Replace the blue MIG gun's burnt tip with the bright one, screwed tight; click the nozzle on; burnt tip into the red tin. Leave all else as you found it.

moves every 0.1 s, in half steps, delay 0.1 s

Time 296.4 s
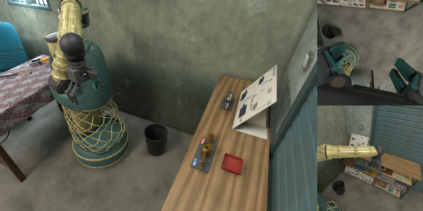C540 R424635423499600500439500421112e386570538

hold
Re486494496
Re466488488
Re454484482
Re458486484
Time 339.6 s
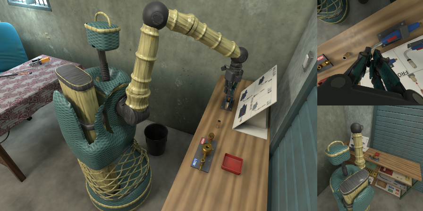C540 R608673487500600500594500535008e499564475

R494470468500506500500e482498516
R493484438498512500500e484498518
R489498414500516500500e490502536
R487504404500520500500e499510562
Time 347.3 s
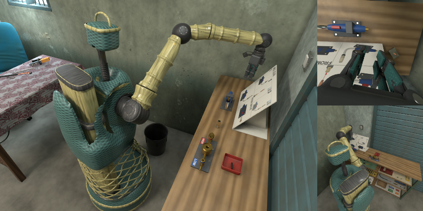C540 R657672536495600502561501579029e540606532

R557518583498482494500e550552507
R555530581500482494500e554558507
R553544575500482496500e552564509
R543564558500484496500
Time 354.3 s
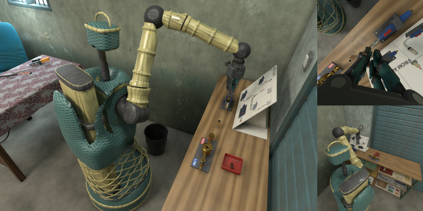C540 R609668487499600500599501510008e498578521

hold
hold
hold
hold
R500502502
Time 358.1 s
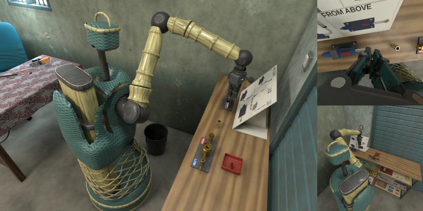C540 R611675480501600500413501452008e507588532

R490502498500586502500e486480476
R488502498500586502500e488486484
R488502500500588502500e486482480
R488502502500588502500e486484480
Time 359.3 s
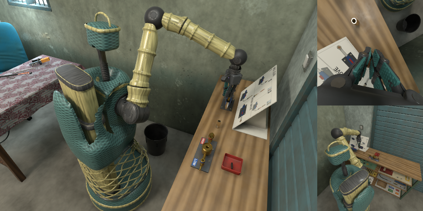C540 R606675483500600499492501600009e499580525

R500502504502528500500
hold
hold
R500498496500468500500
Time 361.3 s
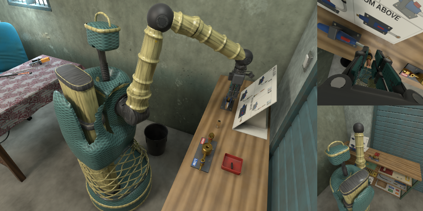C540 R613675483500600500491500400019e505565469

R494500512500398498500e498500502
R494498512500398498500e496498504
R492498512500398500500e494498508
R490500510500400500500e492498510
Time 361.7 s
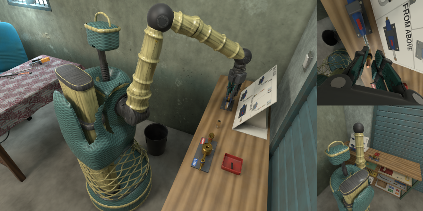C540 R612675486500600500564500423019e505565469

R488500508500402498500e490498510
R488498504500402498500e488498512
R488498502500402500481e488498514
R490500502500428500500e492500510
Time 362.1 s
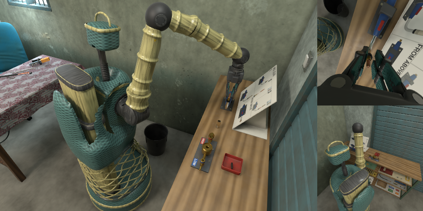C540 R610675487500600500599500487019e502565472

R496500500500470500500e496500504
R500500500500494500500
hold
R504500500500532500500
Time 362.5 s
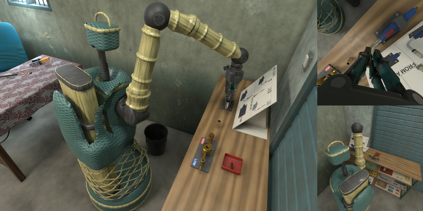C540 R609675487500600500599500511008e502565472

R510500500500580500500e497510588
R514502498498610500500e501520622
R514502494498618502500e505530628
R512502490498618502500e509536622
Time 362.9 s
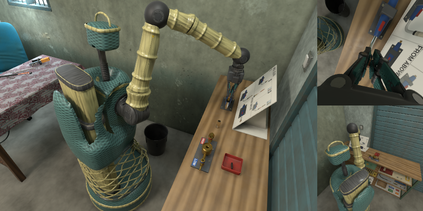C540 R611675487500600501587501451008e502568494

R508502488496618502500e509542616
R506502486496618500500e513546612
R502502484498618502500e515550606
R498502484498620502500e517554598
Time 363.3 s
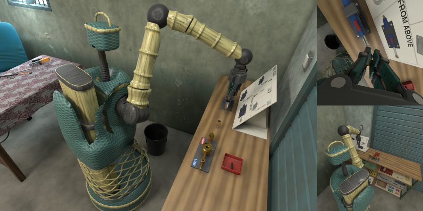C540 R613675484500600501516501401008e505578516

R496502484496618502500e517558592
R492502486496610502500e517556582
R490502490498600502500e511542560
R490502492498594502500e502518526
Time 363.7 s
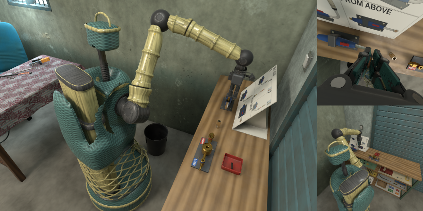C540 R612675481500600501436501423008e508588533

R488502494498590502500e490490490
R488502496500586502500e486480478
R488502498500586502500e488484484
R488502500500588502500e488490488
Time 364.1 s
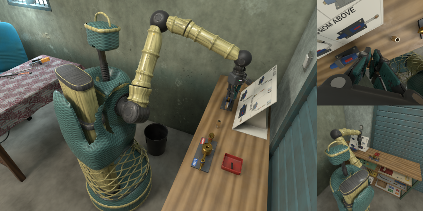C540 R610675480501600500402501481008e505586530

R488502502500586502500e486484482
R490502504500586502500e486484480
R490502506500586502500e488486486
R490502508500586502500e488486484
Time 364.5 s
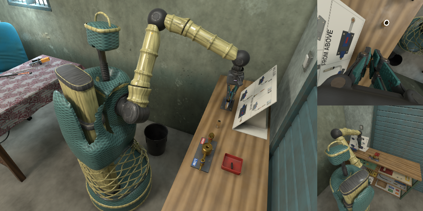C540 R607675480501600500411501546008e502583527

R492502510500588502500e488486482
R494502510502588502500e490490486
R496502510502586500500e492492490
R498502512500586500500e494494492
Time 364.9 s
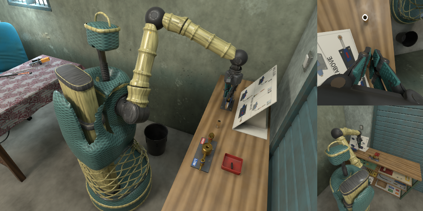C540 R606675482500600500458500591008e499581525

R500502512502586502500e496496494
R500502510502566500500e498494490
R500502504500532500500e498494492
hold
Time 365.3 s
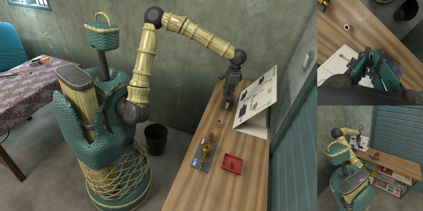C540 R605675484500600499511501599008e498580524

R500502500
hold
R500500500500500500500
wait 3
R500500500500500500510
hold
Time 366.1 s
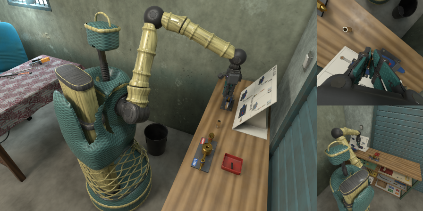C540 R605675484500600499513500599008e498580524

hold
hold
R500500498500480500500
R500500492500434500500
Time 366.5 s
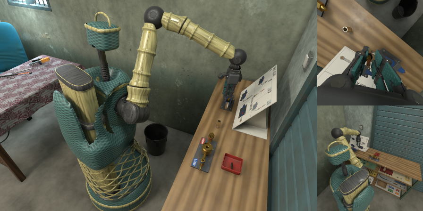C540 R606675484500600499511501599019e498579522

R500500486502398500500
R504498484502384500500e497448378
R508498488500382498500e501454370
R510500492500382498500e507464370
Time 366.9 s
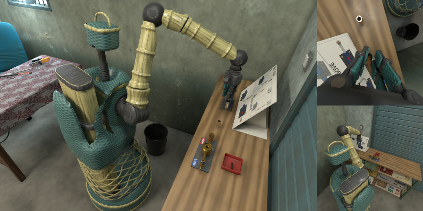C540 R606676481500600500439500579019e498569498

R512498492500386498500e513474372
R514498494500392498500
R514498498500396500500e519492408
R512498504500396500500e517498450
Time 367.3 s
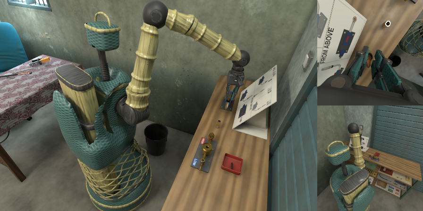C540 R609676479500600500400500506019e501565473

R512500506500396500500e514502478
R510500508500394500500e512502488
R510500508500394500500e510502490
R508498510500394498500e508502492
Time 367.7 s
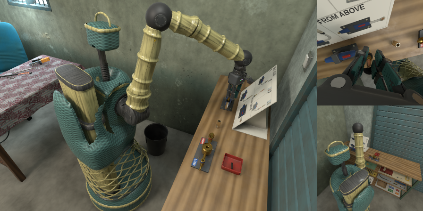C540 R612676481500600500427500432019e504565469

R506498514500394498500e506502494
R502498514500394500500e506502498
R500500514500396500500e504500500
R498500514500398500500e502500500
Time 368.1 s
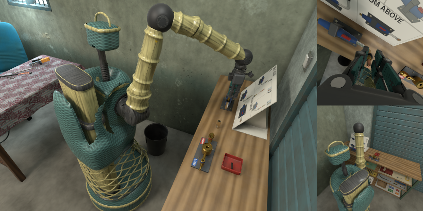C540 R613676483500600500499500400019e505565468

R496500512500398500500e498500504
R494500510500398498500e494500506
R490500510500400498500e492498508
R488498510500402500500e490498510
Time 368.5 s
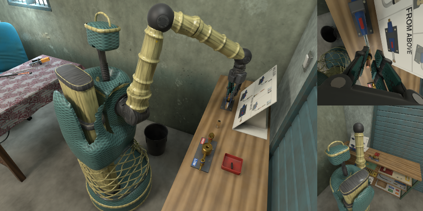C540 R612676486500600500570500428019e504565469

R488498508500402500500e490498512
R488500504500402500500e488498512
R488500502500410500481e488498512
R492498500500444500500e492498508
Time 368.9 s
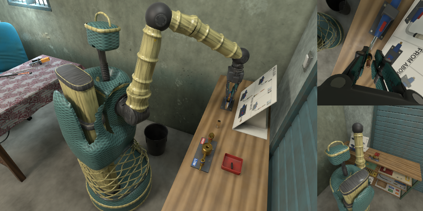C540 R610676487500600500600500494019e502565472

hold
R500500500500498500500
R502500500500508500500
R506500500500550500500
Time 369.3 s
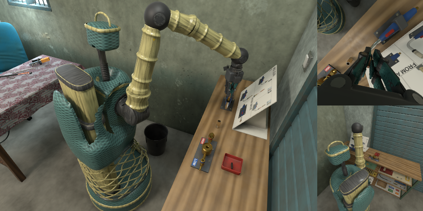C540 R609676487500600500600500510008e502565473

R512500498500594500500e497514604
R514500496498614502500e501524628
R512500492498618502500e505532626
R510502488498618500500e507538620
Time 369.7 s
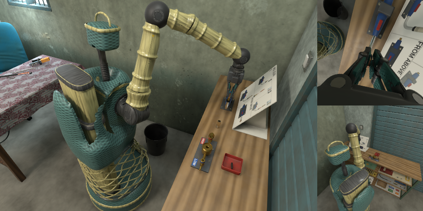C540 R611676486499600501583501444008e502569496

R508502486496618502500e511544616
R504502486496618502500e515548610
R500502484498618502500e515552602
R496502484498618502500e517556596
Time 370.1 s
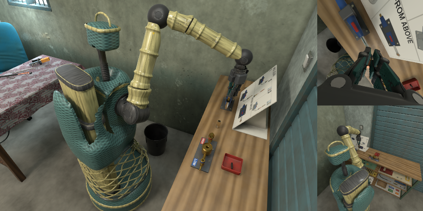C540 R613676484500600501507501400008e505579518

R494502486498616502500e519558590
R492502488498608502500
R490502490498598502500e508532544
R490502494498590502500e498506510
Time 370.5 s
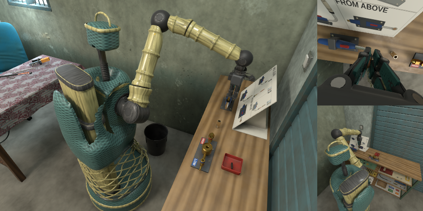C540 R612676481501600501430501428008e508588533

R488502496498588502500e492492494
R488502498500588502500e488482478
R488502500500588502500e486480476
R488502502500586502500e488486484
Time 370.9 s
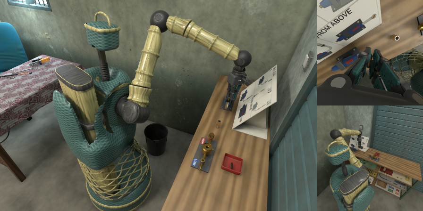C540 R610676479501600500401501487008e505585530

R488502504500586502500e486482478
R490502506500588502500e486484480
R490502508502588502500e490490488
R492502508502586502500e490494494
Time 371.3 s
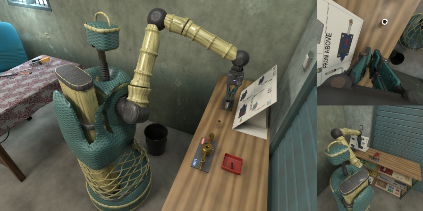C540 R607676480500600499414501552008e502582527

R494502510500586502500e488488486
R494502512500586500500e488486482
R496502512502586500500e492490488
R498502512502586502500e496494492
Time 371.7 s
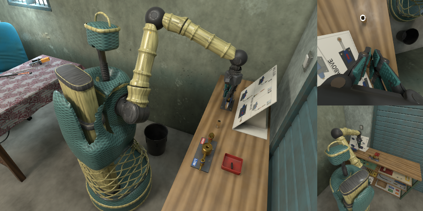C540 R606676482500600499464501593008e499581525

R500502512502582502500e496494490
R500502508502554500500e496492488
R502502504500520500500e498494492
hold
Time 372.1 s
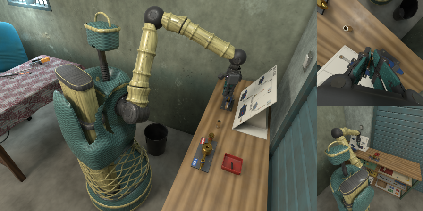C540 R605676484500600500512500599008e499580524

hold
R500500500500500500500
hold
hold
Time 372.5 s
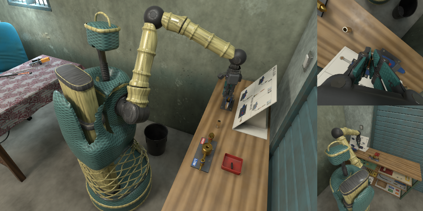C540 R605676484500600499513501599008e498580523

hold
R500500500500500500510
hold
hold
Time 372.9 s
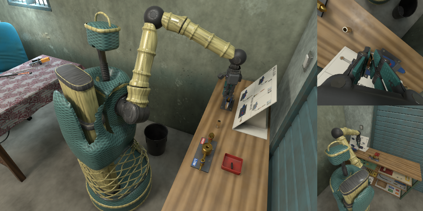C540 R605676484500600499513501599019e499580523

hold
R500500500500498500500
R500500496502464500500
R500500490502418500500
R502498484500394498500
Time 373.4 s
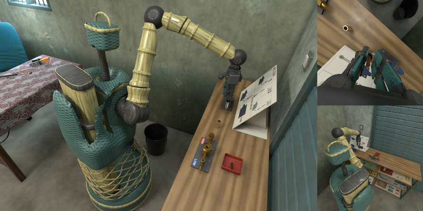C540 R606676483500600500493500600019e498575515

R506498486500386498500e497452380
R508498490500384500500e505458368
R510498490500384500500
R512500492502388498500
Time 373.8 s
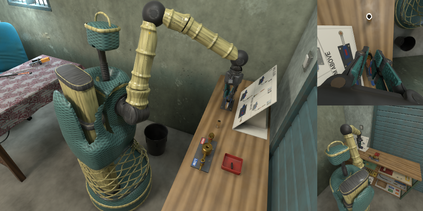C540 R607676480499600499419500559019e499566489

R514498498502392498500
R514498500500396498500e517494420
R514498502500396498500e514500462
R512500508500396500500e514502484
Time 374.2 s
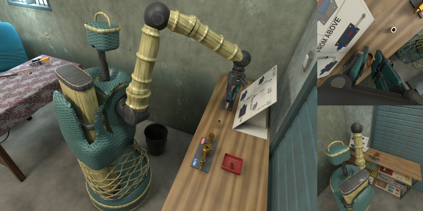C540 R610676480500600500402500480019e503565471

R510500508500396500500e512502490
R510500508500394498500e510502490
R508498512500394498500e508502492
R504498514500394500500e506502494
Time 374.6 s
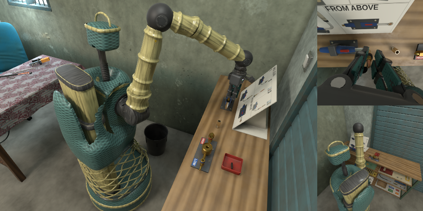C540 R613676481500600500447500415019e505565469

R502500512500394500500e504500498
R500500512500396498500e502500500
R496500514500398498500e498498502
R494500514500398500500e496500504
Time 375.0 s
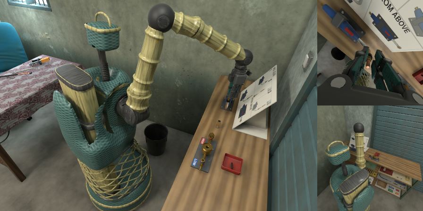C540 R613676484500600500524500403019e506565468

R492498512500400500500e494500506
R490498510500402498500e492498508
R488498508500402498500e490496510
R488500506500402500500e490498512
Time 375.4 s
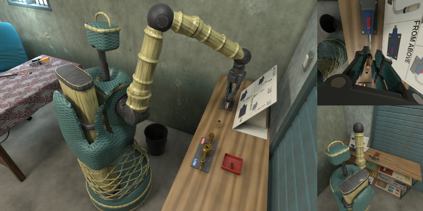C540 R611676487500600500584500446019e504565470

R488500504500402500500e488498514
R488500500500402498500e486498514
R486498498500402498500e486498514
R486498498500408500481e488498512
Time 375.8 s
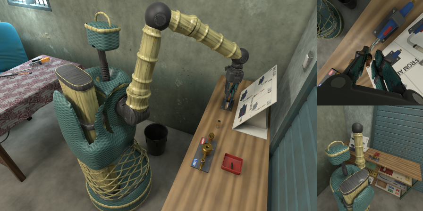C540 R609676487500600500598500518019e501564473

R492500498498440500500e492498508
Re498500504
R500500500500496500500
R502500500500506500500
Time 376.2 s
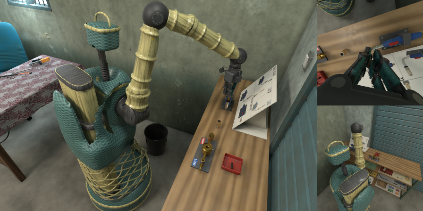C540 R607676487500600500586500552008e500564473

R506500502500546500500e499506556
R512500504500592500500
R514500502498614502500e503526628
R516502500498618500500e507536630
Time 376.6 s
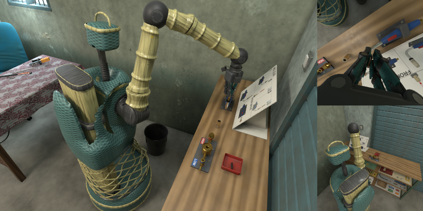C540 R609676487500600501600500509008e500567491

R514502496498618500500e511542624
R512502492498618502500e515546616
R510502488498618502500e519552610
R508502486496618502500e521556602
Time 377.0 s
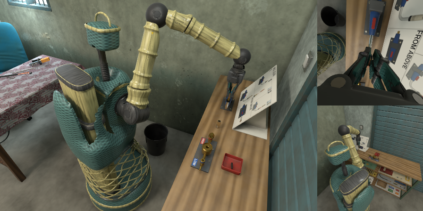C540 R612676486500600502569501428008e503576515

R504502484496618502500e523558594
R500502484498618502500e523558586
R498502486498608502500e521556574
R496502488498598502500e514536544
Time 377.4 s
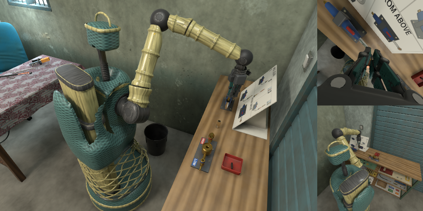C540 R613676483500600501488501401008e508588533

R494502490498592502500e506516520
R492502490498592502500e498502504
R490502492498590502500e494492492
R490502494500590502500e490486486
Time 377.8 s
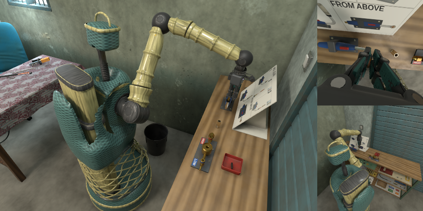C540 R612676481500600500426500433008e508589534

R488502496500588502500e488484482
R488502498500586502500e486480478
R488502500500586502500e486480480
R488502502500586502500e486484484
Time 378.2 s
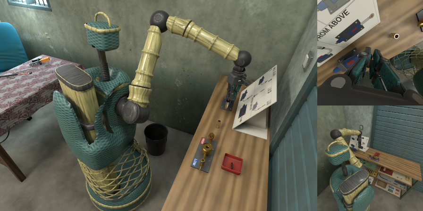C540 R610676479501600500400501493008e505585530

R488502504500588502500e484482480
R490502506500588502500e486484480
R490502508500586502500e488488486
R494502506502562502500e492492490
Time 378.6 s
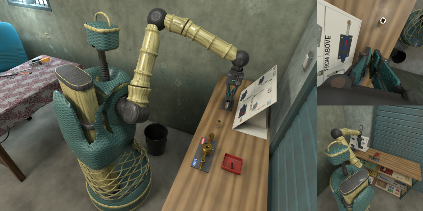C540 R607676480500600499417501556008e502582527

R498502504502528500500
hold
hold
R500502502500500500511
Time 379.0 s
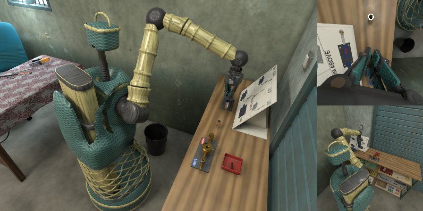C540 R606676481500600500431500572008e501582526

hold
R500500500
hold
R500498498500488500500
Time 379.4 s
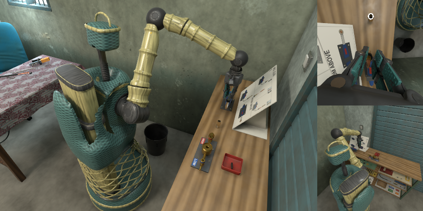C540 R607676481500600500431500572019e501582526

R506500496500446500500
R510500494500404500500
R512498492500386500500
R514498498500382498500
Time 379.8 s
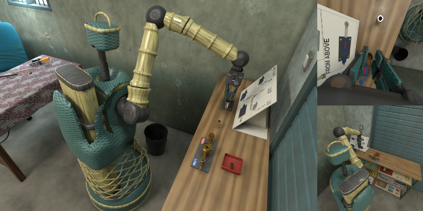C540 R608676480500600500404500530019e501574511

R516498504500382498500e503458376
R514498504500384498500e509464374
R512498506502384500500e511474378
R510498510502384500500e515484380
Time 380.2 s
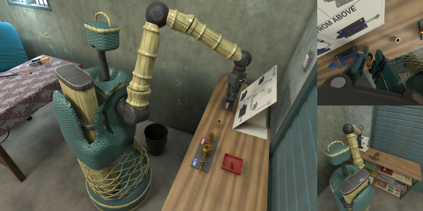C540 R611676480500600500417500444019e503566484

R508498512500390498500e515490390
R506498512500398498481e511496428
R502498510500434500500e506500472
Re502500496
